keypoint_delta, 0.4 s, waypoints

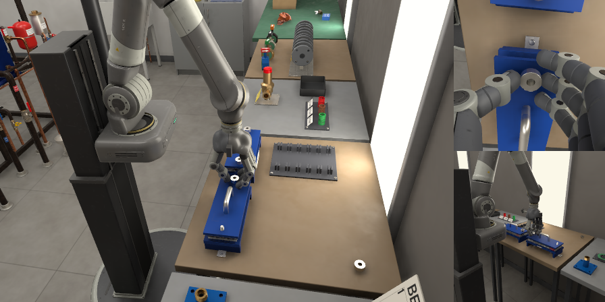R -16 702 856, 0 100 0, 99 0 -15, 23, tips 0 -23 176, 30 17 177, 0 24 179, -30 19 177. Base. Camera 1647, -3 58 82, 100 5 0

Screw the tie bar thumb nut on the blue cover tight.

R502499500512500518486500482t500501500i500500500m500500501r500500500 B500500500
